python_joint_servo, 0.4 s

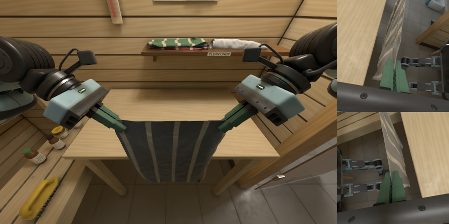R joints 134 58 -81 120 -51 73 -23, 398 -136 1052, -11 60 -79, 99 0 -14, 2. L joints 105 51 -49 121 118 -80 165, 399 117 1050, -11 -70 -71, -99 1 15, 2. Torso joints 354. Base. Head 0 42. Camera 216 0 1262, 74 0 -67, 0 -100 0
right.servo_j([2.344, 1.007, -1.418, 2.095, -0.896, 1.271, -0.406])
right.gripper.move(0.002)
left.servo_j([1.830, 0.891, -0.847, 2.115, 2.062, -1.399, 2.883])
left.gripper.move(0.002)
torso.move(0.354)
base.move(0.000, 0.000, 0.000)
head.move(-0.002, 0.732)

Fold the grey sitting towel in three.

right.servo_j([2.239, 1.015, -1.501, 2.115, -0.999, 1.188, -0.467])
right.gripper.move(0.000)
left.servo_j([1.697, 0.916, -0.903, 2.128, 1.963, -1.339, 2.789])
left.gripper.move(0.000)
head.move(-0.004, 0.732)
